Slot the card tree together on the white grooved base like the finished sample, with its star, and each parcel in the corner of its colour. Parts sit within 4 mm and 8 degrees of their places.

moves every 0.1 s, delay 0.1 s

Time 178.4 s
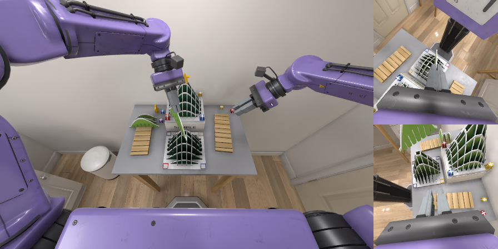C555 R552591336436577501501500600013e621530261 L497578324520583447407499464002e443512286 E500554

L534510490500523500500
L532520491500521500500
L526530493500517500500
L519537495500513500500
L512542497500508500500
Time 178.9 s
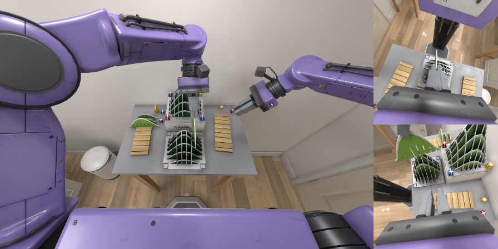C555 R552591336436576501501500600013e620530261 L511585320502582443400499495002e456520291 E500554

L507544498
L503540499500502499500
L501532500
L500519500
hold
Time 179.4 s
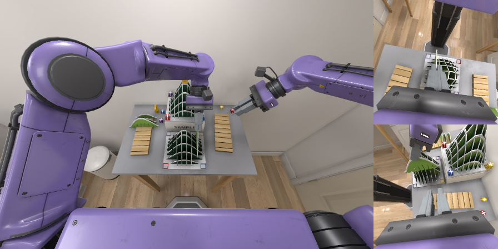C555 R552591336436577501501500600013e621530261 L514602320499582443400500502002e460525295 E500554

hold
hold
hold
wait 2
L499505500
L499511499501500501500
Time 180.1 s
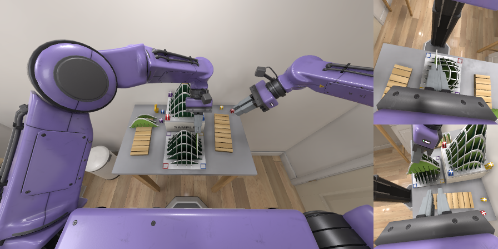C555 R552591336436576501501500600013e621530261 L514603320499582443400500501002e460525295 E500554

L499516499
L500518500
L500522500
L500527500e500513509
L500526500e497514511
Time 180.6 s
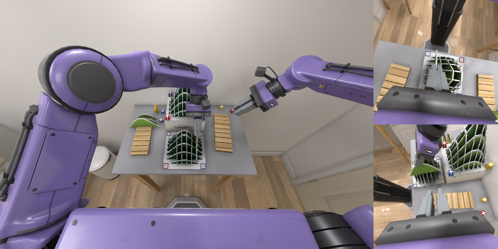C555 R552591336436577501501500600013e621530261 L513612320498583444400499502002e462529297 E500554

L500521500e495512510
L500515500
L500512500
hold
L500504500
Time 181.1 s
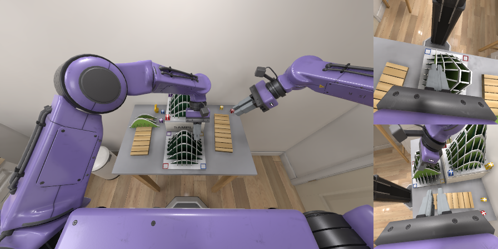C555 R552591336436576501501500600013e621530261 L514619320499583444400499502002e461533300 E500554

hold
hold
hold
L500500500500500500510
L500500500500500500508
hold
